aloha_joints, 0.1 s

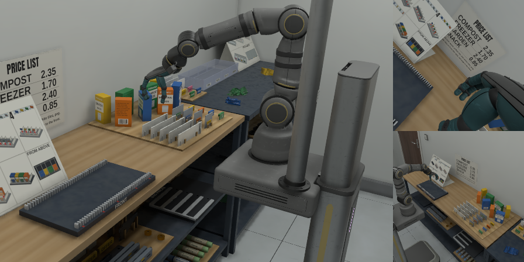R joints -15 -10 5 123 -21 33 34, 436 108 285, 0 -1 -100, 100 -1 0, 48, tips 13 8 105, 18 69 106, 3 69 105. Torso joints 579. Base. Camera -327 1377 757, 40 -84 -36, -89 -45 6
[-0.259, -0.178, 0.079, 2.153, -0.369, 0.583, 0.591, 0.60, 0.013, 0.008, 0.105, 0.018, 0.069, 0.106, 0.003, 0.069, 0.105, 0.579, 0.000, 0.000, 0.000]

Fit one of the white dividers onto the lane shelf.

[-0.234, -0.224, -0.154, 2.152, -0.187, 0.571, 0.199, 0.34, 0.013, 0.019, 0.105, 0.018, 0.057, 0.106, 0.003, 0.057, 0.105, 0.579, 0.000, 0.000, 0.000]
